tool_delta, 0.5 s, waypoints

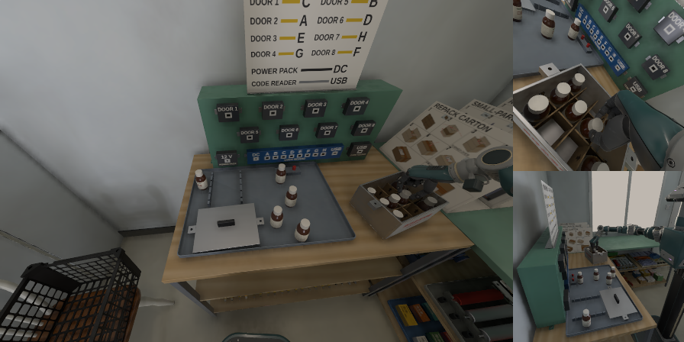R 525 471 383, 1 100 -1, -58 1 82, 11, tips 15 28 124, 15 64 125, 7 45 62, -10 43 56, -22 42 51. Base. Camera 579, 0 69 73, 100 0 0

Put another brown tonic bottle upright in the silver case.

R500500503500499500504t500498500i500503500m500500500r500500500l500500500 B500500500
